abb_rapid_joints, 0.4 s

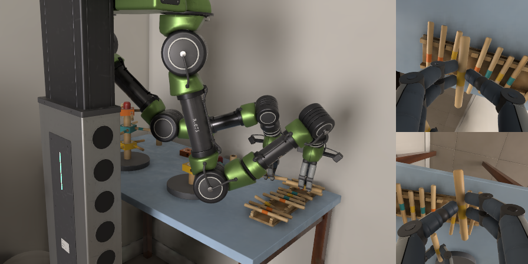R joints 51 8 124 42 -110 137, 383 -470 139, 0 7 -100, -96 -29 -2, 7, tips 0 -13 145, 12 11 145, -12 11 145. L joints -62 40 70 -31 -95 -112, 410 -324 122, -10 -10 -99, 97 19 -12, 7, tips 0 12 144, 12 -13 146, -12 -13 146. Torso joints 567. Base. Camera -634 -940 582, 71 65 -26, 69 -73 4
T_ROB_R: MoveAbsJ [50.5,7.6,124.2,42.2,-110.5,136.8], vmax, fine, tool0;
T_ROB_R: g_MoveTo 7.1;
T_ROB_R: Set_thumb [0.0,-13.0,144.6];
T_ROB_R: Set_index [11.5,11.3,145.3];
T_ROB_R: Set_middle [-11.5,11.1,145.4];
T_ROB_L: MoveAbsJ [-62.1,40.3,70.4,-30.6,-95.3,-112.1], vmax, fine, tool0;
T_ROB_L: g_MoveTo 7.0;
T_ROB_L: Set_thumb [0.0,11.6,144.4];
T_ROB_L: Set_index [11.5,-12.5,146.5];
T_ROB_L: Set_middle [-11.5,-12.5,146.3];
Set_torso [566.8];
Set_base [0.0,0.0,0.0];

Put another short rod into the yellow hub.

T_ROB_R: MoveAbsJ [50.6,8.0,124.4,42.4,-110.9,137.1], vmax, fine, tool0;
T_ROB_R: g_MoveTo 0.0;
T_ROB_R: Set_thumb [0.0,-5.0,141.5];
T_ROB_R: Set_index [11.5,4.2,142.3];
T_ROB_R: Set_middle [-11.5,2.4,141.6];
T_ROB_L: MoveAbsJ [-62.2,40.3,70.8,-30.6,-95.8,-112.4], vmax, fine, tool0;
T_ROB_L: g_MoveTo 0.0;
T_ROB_L: Set_thumb [0.0,2.2,140.8];
T_ROB_L: Set_index [11.5,-3.6,143.3];
T_ROB_L: Set_middle [-11.5,-3.6,142.4];
Set_torso [610.6];
